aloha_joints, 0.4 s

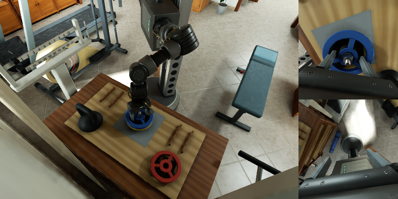R joints 163 1 -105 98 -58 70 -162, 317 9 389, 0 0 -100, 0 -100 0, 110. L joints -9 121 -18 93 -59 29 21, 343 679 89, 0 0 -100, 98 21 0, 73. Torso joints 641. Base. Camera 445 1147 854, -19 -58 -79, -96 26 4
[-0.159, 2.107, -0.322, 1.632, -1.037, 0.499, 0.369, 0.66, 2.842, 0.026, -1.826, 1.706, -1.018, 1.221, -2.826, 1.00, 0.641, 0.000, 0.000, 0.000]

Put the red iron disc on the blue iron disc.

[-0.126, 2.172, -0.343, 1.598, -1.061, 0.583, 0.303, 0.66, 2.842, 0.030, -1.824, 1.711, -1.018, 1.219, -2.825, 1.00, 0.642, 0.000, 0.000, 0.000]
